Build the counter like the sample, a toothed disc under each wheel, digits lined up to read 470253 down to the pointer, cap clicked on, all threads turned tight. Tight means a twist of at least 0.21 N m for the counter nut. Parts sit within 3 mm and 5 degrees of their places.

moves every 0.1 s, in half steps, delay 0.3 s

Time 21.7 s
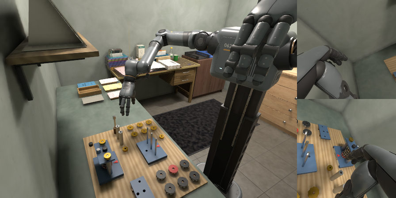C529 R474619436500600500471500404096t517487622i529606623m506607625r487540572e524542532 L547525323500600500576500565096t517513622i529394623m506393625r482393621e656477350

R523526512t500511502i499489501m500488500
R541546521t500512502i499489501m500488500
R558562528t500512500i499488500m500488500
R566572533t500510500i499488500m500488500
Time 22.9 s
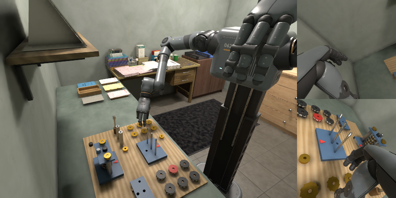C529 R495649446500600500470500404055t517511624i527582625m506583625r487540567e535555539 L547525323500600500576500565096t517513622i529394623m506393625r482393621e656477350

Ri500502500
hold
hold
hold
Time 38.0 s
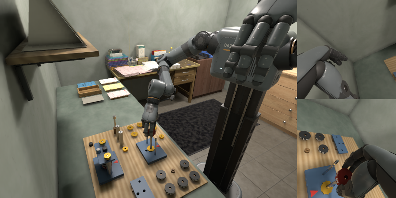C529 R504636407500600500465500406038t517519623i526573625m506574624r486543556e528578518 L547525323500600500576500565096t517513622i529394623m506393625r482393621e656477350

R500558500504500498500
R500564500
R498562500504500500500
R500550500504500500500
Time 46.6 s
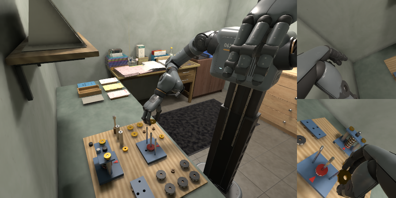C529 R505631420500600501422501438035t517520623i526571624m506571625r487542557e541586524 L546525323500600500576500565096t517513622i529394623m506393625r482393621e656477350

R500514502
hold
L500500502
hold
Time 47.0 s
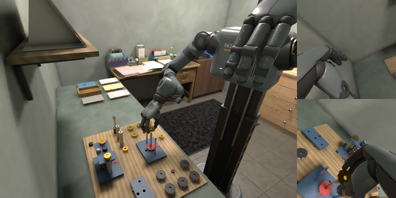C529 R504631407500600501422501438035t516519624i526571624m506572625r486543556e537591512 L547526323500600500576500565096t517513622i529394623m506393625r482393621e656477350

R500500498
L502500498
R502500498
Rt502514497
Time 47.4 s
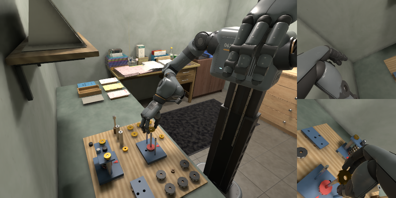C529 R504632408500600500422500438035t516519624i526571624m506572625r486543556e537591513 L546525323500600500576500565096t517513622i529394623m506393625r482393621e656477350

R500500500
hold
hold
R500510498
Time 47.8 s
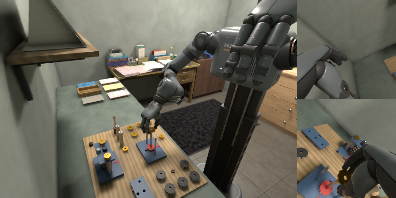C529 R504632407500600500422500438035t516519624i526571624m506572625r486543556e537592512 L547525323500600500576500565096t517513622i529394623m506393625r482393621e656477350

R502522496
R502522498
R500514500
R500512500
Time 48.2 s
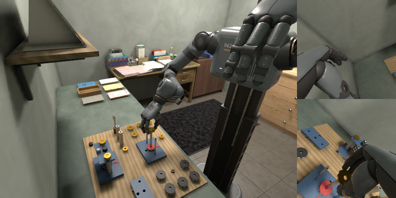C529 R504633407500600500422500438035t516520623i526571624m506571625r486543556e537592512 L547525323500600500576500565096t517513622i529394623m506393625r482393621e656477350

R500516500
R500520500
R500526500
R500540500
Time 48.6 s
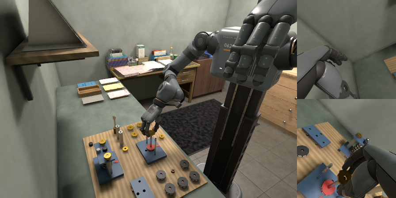C529 R504637407500600500422500438035t516520623i526571624m506571625r486543556e538593512 L547525323500600500576500565096t517513622i529394623m506393625r482393621e656477350

R500552500
R500556500
R500556500
R500546500e504506494
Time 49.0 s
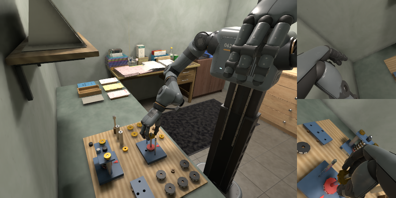C529 R504643407500600500422500438035t516519623i526571624m506571625r486543556e540594511 L547525323500600500576500565096t517513622i529394623m506393625r482393621e656477350

R500534498
R500522500
R500514500
hold
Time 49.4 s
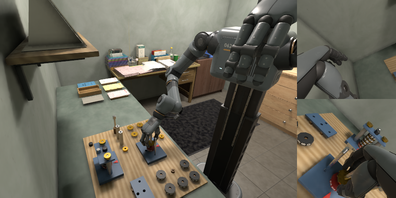C529 R504655407500600500422500438035t516519623i526571624m506571625r486543556e542597510 L547525323500600500576500565096t517513622i529394623m506393625r482393621e656477350

R500502500
hold
hold
hold
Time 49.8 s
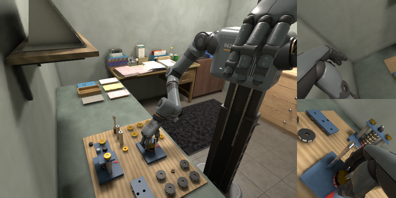C529 R504658407500600500422500438035t516519623i526571624m506571625r486543556e543597509 L547525323500600500576500565096t517513622i529394623m506393625r482393621e656477350

hold
hold
hold
R500498502
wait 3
Rt501507499i500497500m500496499
Rt500499500i500499500m500499500
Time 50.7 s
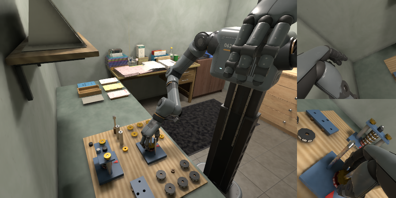C529 R504658407500600500422500438035t516519623i526571624m506571625r486543556e543597510 L547525323500600500576500565096t517513622i529394623m506393625r482393621e656477350

Ri500501500m500501500
Rt500499500i500502500m500502500
Rt500499500i500503500m500503500
Rt500498500i500503500m500503500
Rt500492500i501508500m500509500r500498504
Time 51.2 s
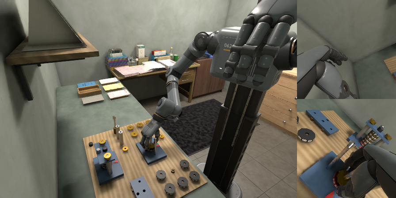C529 R504658407500600500422500438038t516517623i526572625m506572625r486543556e543597510 L547525323500600500576500565096t517513622i529394623m506393625r482393621e656477350

Ri501510500m500510499r500499505
Rr500499505
Rr500499506
Rm500501500r500499505
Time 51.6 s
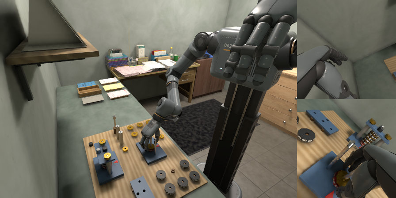C529 R504658407500600500422500438048t516513624i526578625m506579625r487542558e543597510 L547525323500600500576500565096t517513622i529394623m506393625r482393621e656477350

Rr500499504
Rr500499503
R500498500
hold
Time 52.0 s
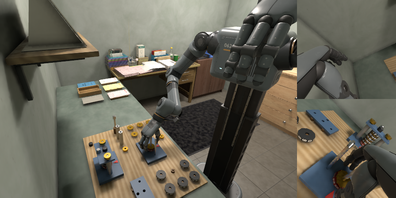C529 R504658407500600500422500438058t516509623i527584625m506584624r487541565e543597510 L547525323500600500576500565096t517513622i529394623m506393625r482393621e656477350

R500498500
R500488500
R500470500
R500448500
R500426500
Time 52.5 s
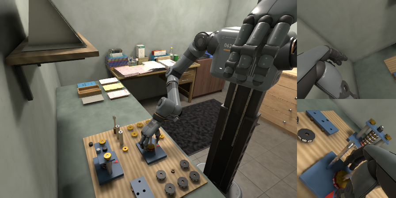C529 R504658407500600500422500438058t516509623i527584625m506584624r487540567e543597510 L547525323500600500576500565096t517513622i529394623m506393625r482393621e656477350

R500414500
R502410500e474480504
R511430489502488500500
R525464466500464500500
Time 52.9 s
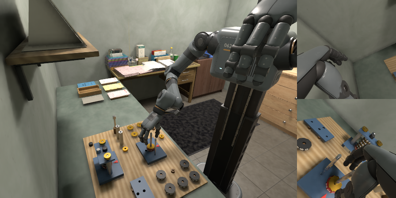C529 R504645407500600500422500438058t516509623i527584625m506584624r487540567e541595511 L547525323500600500576500565096t517513622i529394623m506393625r482393621e656477350

R538496449500446500500
R543516441500438500500
R545528437500436500500
R547532437500436500500
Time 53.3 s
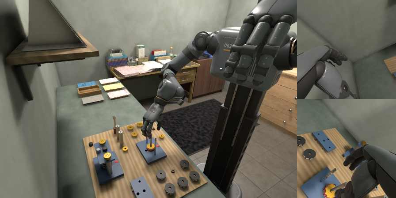C529 R507633402500600500434500425058t516509623i527584625m506584624r487540567e535591511 L547525323500600500576500565096t517513622i529394623m506393625r482393621e656477350

R547532437500434500500
R547530437498434500500
R547530437498434498500
R547532437500436498500
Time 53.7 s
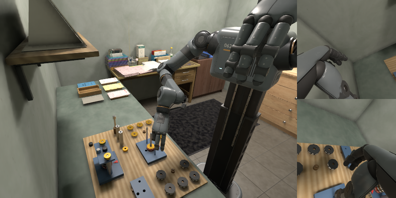C529 R517639389500600501476501403058t516509623i527584625m506584624r487540567e528588503 L547525323500600500576500565096t517513622i529394623m506393625r482393621e656477350

R545530435500436500500
R545530435498434500500
R545532437498436500500
R545538439500438500500
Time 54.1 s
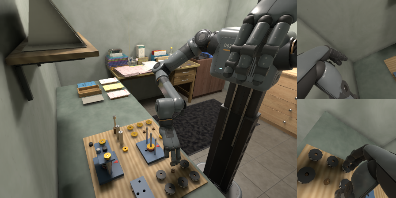C529 R527646375500600501525501403058t516509623i527584625m506584624r487540567e520584488 L547525323500600500576500565096t517513622i529394623m506393625r482393621e656477350

R536540455500452500500
R518538477498474500500
R504528494
R500514504 L498498506
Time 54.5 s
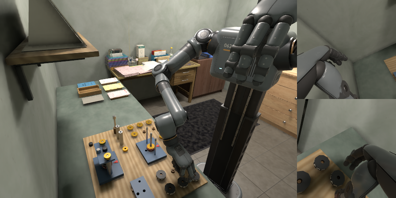C529 R536653362500600501566500425058t516509623i527584625m506584624r487540567e519581466 L547525323500600500576500565096t517513622i529394623m506393625r482393621e656477350

hold
R498500502
hold
R502508498t501505500i500495500m500495500 L502500496
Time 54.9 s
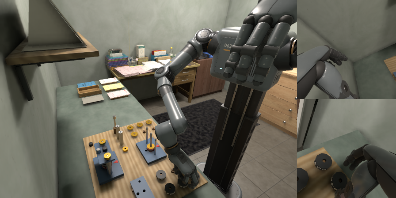C529 R538658360500600500571500429058t516509623i527584625m506584624r487540567e522582459 L547525323500600500576500565096t517513622i529394623m506393625r482393621e656477350

R500522498502498500500
R500530500t500505500i500495500m500495500
R498526502t500504500i500495500m500495500
R500520502t500504500i500495500m500495500
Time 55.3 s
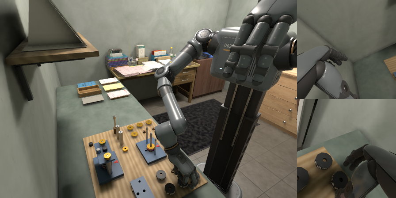C529 R538660360500600500571500429054t517511623i527582625m506582624r487540567e522582459 L547525323500600500576500565096t517513622i529394623m506393625r482393621e656477350

Rt500504500i500495500m500495500
Rt500504500i500495500m500495500
Rt500504500i500495500m500495500
Rt500502500i500499500m500499500
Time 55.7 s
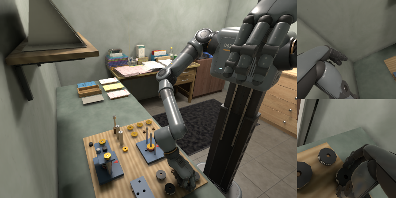C529 R537665360500600501571500430043t517516623i526576625m506576624r487540567e525584457 L547525323500600500576500565096t517513622i529394623m506393625r482393621e656477350

Rt500508499i500498499m500498499r500500498
Rt501513498i500496499m500496498r500500497
Rt501513498i500495499m500495498
R500500500t501513498i499493499m500493498r500500497
Rr500500497
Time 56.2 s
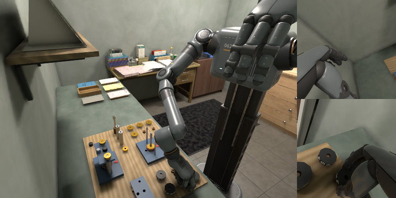C529 R538665360500600501571500430039t517518624i526574624m506574625r487540566e525584457 L547525323500600500576500565096t517513622i529394623m506393625r482393621e656477350

Rr500500497
R500496500r500500497
R500490500498498500500
R500480500r500501497
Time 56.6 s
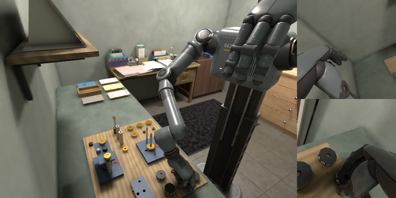C529 R537665360500600501571500430038t517519623i526573624m506574624r487540562e525584457 L547525323500600500576500565096t517513622i529394623m506393625r482393621e656477350

R500466502500500500500
R493446510500510500500
R484428523500526500500t501513498r500501498
R473428538500544500500
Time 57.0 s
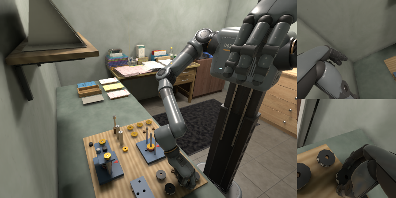C529 R538662360500600500572500431038t517519623i526573624m506574624r487541559e524583458 L547525323500600500576500565096t517513622i529394623m506393625r482393621e656477350

R464444551500558498500
R460458557500564498500
R457462559500566498500
R460464557500568500500
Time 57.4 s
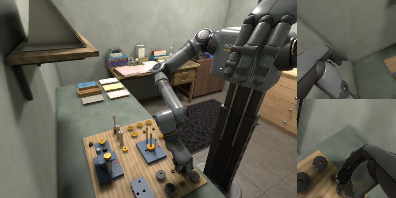C529 R533647366499600500553500415038t517519624i526573624m506574624r487542557e518580469 L547525323500600500576500565096t517513622i529394623m506393625r482393621e656477350

R460466557500568500500
R458468557500568500500
R457468559500568500500
R457466559502568500500
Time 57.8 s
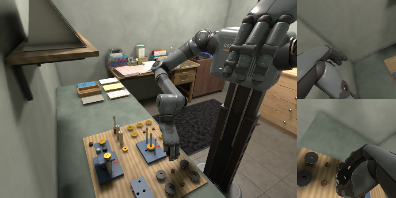C529 R524639379500600500506500400038t517519624i526573624m506574624r487542556e519582490 L546525323500600500576500565096t517513622i529394623m506393625r482393621e656477350

R457466559502568498500
R456468557500568498500
R456468557502568500500
R460480555502566500500
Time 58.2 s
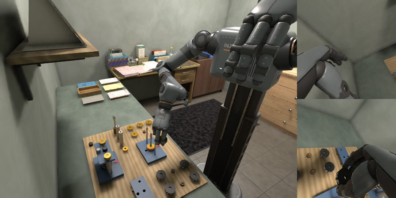C529 R515631391500600500456500410038t517519624i526573624m506574624r487542556e525586503 L547525323500600500576500565096t517513622i529394623m506393625r482393621e656477350

R464500551502560500500e521514508
R473520538502544500500
R487536519502522500500
R498534504
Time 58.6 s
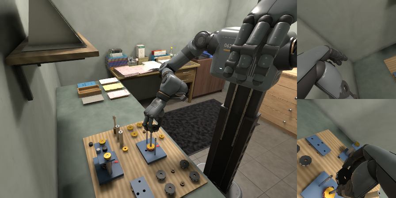C529 R507625403500600499419500442038t517519624i526573624m506574624r487542556e531589508 L547525323500600500576500565096t517513622i529394623m506393625r482393621e656477350

R500518500
hold
hold
hold
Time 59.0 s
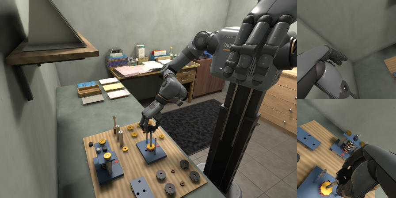C529 R504631407500600500411500455038t517519624i526573624m506574624r487542556e535591509 L547525323500600500576500565096t517513622i529394623m506393625r482393621e656477350

R500510500
R500520498502498500500
R500520498
R500514500
R502514500
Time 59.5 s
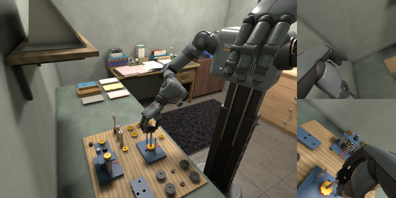C529 R504632407500600500411500454038t517519624i526573624m506574624r487542556e535592509 L547525323500600500576500565096t517513622i529394623m506393625r482393621e656477350

R502516500498500500500
R500520500
R500528500
R500542500
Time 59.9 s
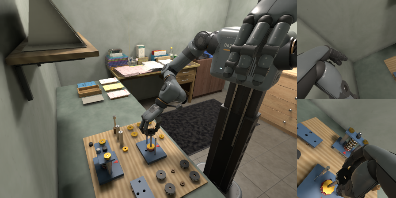C529 R504636407500600501411500454038t517519624i526573624m506574624r487542556e536592509 L547525323500600500576500565096t517513622i529394623m506393625r482393621e656477350

R500554500
R500560500e508508497
R500558500e506508494
R500546500e506508494
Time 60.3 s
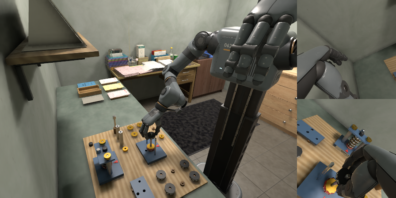C529 R504642407500600500411500454038t517519624i526573624m506574624r487542556e537594509 L547525323500600500576500565096t517513622i529394623m506393625r482393621e656477350

R502534500
R502522500
R500514500
R500506500
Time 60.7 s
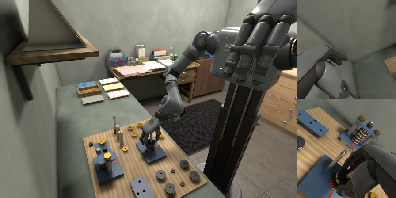C529 R504655407500600500411500454038t517519624i526573624m506574624r487542556e539596508 L547525323500600500576500565096t517513622i529394623m506393625r482393621e656477350

hold
hold
R500500500t501507499i500497499m500497499
Rt500499500i500499500m500499500
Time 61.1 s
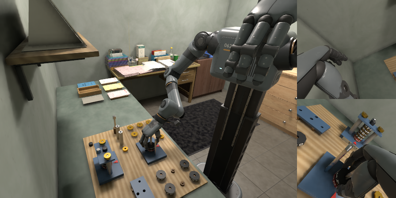C529 R504658407500600500411500454038t517519624i526573624m506574624r487542556e540596507 L547525323500600500576500565096t517513622i529394623m506393625r482393621e656477350

Ri500501500m500501500
Rt500498500i500502500m500502500
Rt500498500i500503500m500503500
Rt500498500i500503500m500503500
Rt500493500i501508500m500507500r500499504
Rt500494500r500499505
Rm500505500r500499505
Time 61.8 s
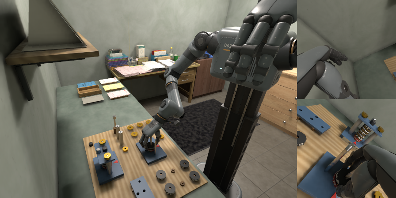C529 R504658407500600500411500454043t517516624i526575624m506576624r487542556e540596507 L547525323500600500576500565096t517513622i529394623m506393625r482393621e656477350

Rr500499506
Rr500500505
Rr500500504
R500498500
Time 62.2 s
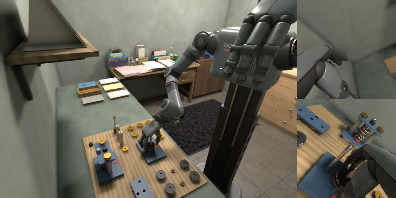C529 R504658407500600500411500454056t517510624i527583624m506583624r487541561e540596507 L547525323500600500576500565096t517513622i529394623m506393625r482393621e656477350

hold
hold
R500498500
R500488500
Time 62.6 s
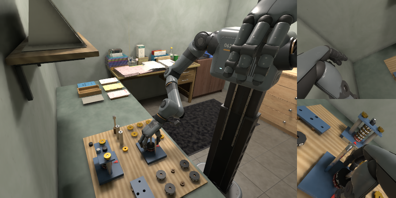C529 R504658407500600500411500454057t517510624i527583624m506583624r487540566e540596507 L547525323500600500576500565096t517513622i529394623m506393625r482393621e656477350

R500472500
R500450502
R500428502
R500414502e478482504
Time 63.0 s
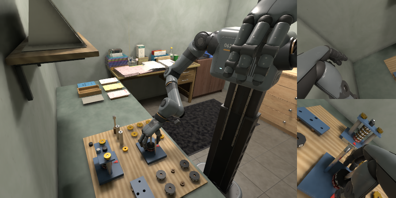C529 R504656407500600500411500454057t517510624i527583624m506583624r487540566e540596507 L547525323500600500576500565096t517513622i529394623m506393625r482393621e656477350

R500410500e476480502
R489436513502498500500
R471478538502494500500
R453516561500490500500
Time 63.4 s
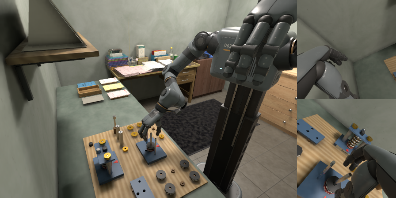C529 R504640407500600500411500454057t517510624i527583624m506583624r487540566e537593509 L547525323500600500576500565096t517513622i529394623m506393625r482393621e656477350

R444542574500488500500
R442556578500488500500
R440560578500488500500e504458550
R442560572500488500500
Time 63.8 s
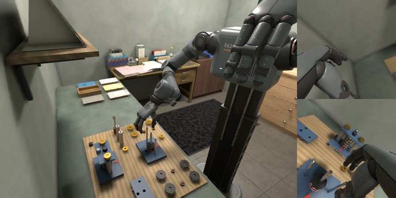C529 R497637416500600500414500449057t517510624i527583624m506583624r487540566e535588517 L547525323500600500576500565096t517513622i529394623m506393625r482393621e656477350

R447562568500490500500
R460558551500492500500
R482548525
R496530506
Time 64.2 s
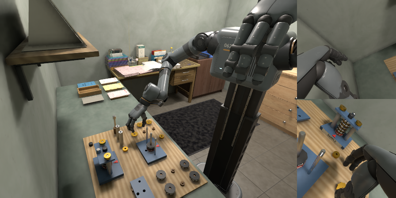C529 R484650433500600500419500441057t517510624i527583624m506583624r487540566e537579528 L547525323500600500576500565096t517513622i529394623m506393625r482393621e656477350

R502512500
hold
hold
hold
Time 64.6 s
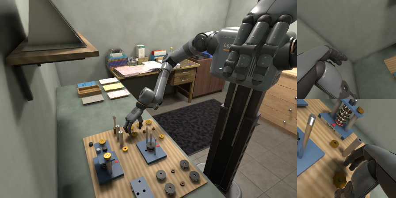C529 R480659438500600500421500439057t517510624i527583624m506583624r487540566e538579528 L546525323500600500576500565096t517513622i529394623m506393625r482393621e656477350

R498516500500498500500t500505500i500495500m500495500
R496530500
R498530500500498500500t500505500i500495500m500495500
R500524500t500504500i500495500m500495500
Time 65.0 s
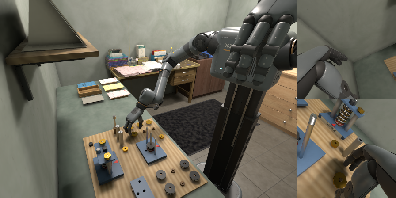C529 R480659438500600500421500439057t517510624i527583624m506583624r487540566e538580528 L547525323500600500576500565096t517513622i529394623m506393625r482393621e656477350

Rt500504500i500495500m500495500
R500504500t500504500i500495500m500495500
Rt500504500i500496500m500495500
Rt500504500i500496500m500495500
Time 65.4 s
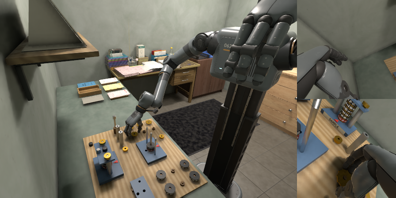C529 R480665438500600500422500438045t517515624i526577624m506577624r487540566e539583526 L547525323500600500576500565096t517513622i529394623m506393625r482393621e656477350

Rt500499500i500496500m500501500
Rt500501500i500501500m500499500
Rt500506499i500499500m500498499
Rt501512498i500497499m500495498r500500497
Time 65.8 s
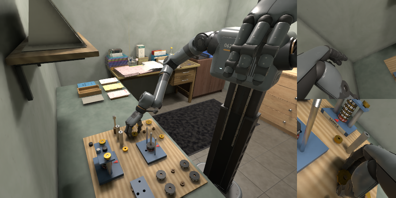C529 R480666438500600500422500438038t517518624i526572625m506572625r487540566e539583526 L547525323500600500576500565096t517513622i529394623m506393625r482393621e656477350

Rt501510498
Rt501510499i500495499m500494499r500500497
Rr500500497
R502494500r500500497
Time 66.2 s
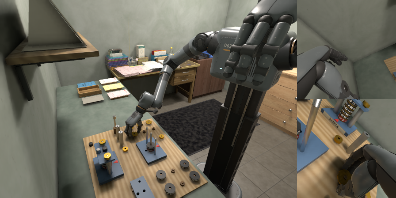C529 R480666438500600500422500438036t517519623i526572624m506572624r487540565e539583526 L547525323500600500576500565096t517513622i529394623m506393625r482393621e656477350

R502486500
R500472500t501511498r500500497
R500458500i500495499m500494498
R500436500r500501497e484458521
